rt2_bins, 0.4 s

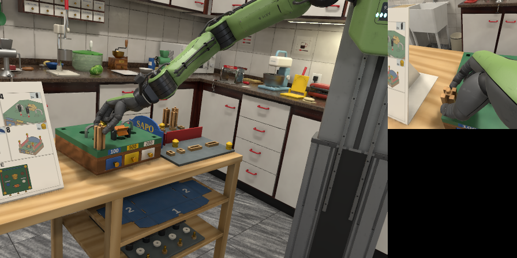R 347 -665 945, 60 -13 -79, -20 -98 1, 18, tips 17 24 124, 16 71 125, 7 43 67, -10 41 60. Base. Camera 979 -26 1225, -85 -45 -28, -49 86 12

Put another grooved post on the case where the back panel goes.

0 128 128 140 127 126 128 203 127 128 128 127 126 129 127 129 131 128 128 131 128 128 128
